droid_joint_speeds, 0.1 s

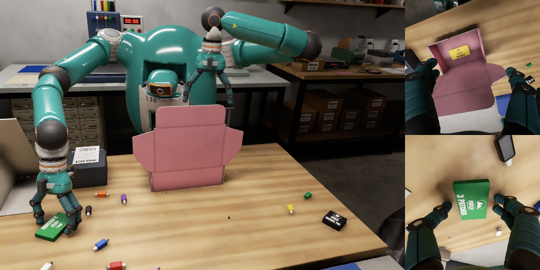R joints 79 32 -70 49 74 -70 -45, 645 -175 18, 21 -1 -98, 18 98 3, 77, tips 0 -48 145, 12 46 147, -12 46 147. L joints 91 71 -51 131 112 -100 -6, 305 179 275, 1 -1 -100, 0 100 -1, 126, tips 0 72 146, 12 -71 146, -12 -71 147. Torso joints 485. Base. Camera 1196 227 564, -90 -6 -43, -9 99 5

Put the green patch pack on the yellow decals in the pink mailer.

[0.00, 0.01, 0.00, 0.02, 0.00, -0.01, 0.01, 0.47, 0.000, 0.000, 0.000, 0.000, 0.000, 0.000, 0.000, 0.000, 0.000, 0.00, 0.01, 0.00, 0.00, 0.00, 0.00, 0.00, 0.00, 0.000, 0.000, 0.000, 0.000, 0.000, 0.000, 0.000, 0.000, 0.000, 0.001, 0.000, 0.000, 0.00]
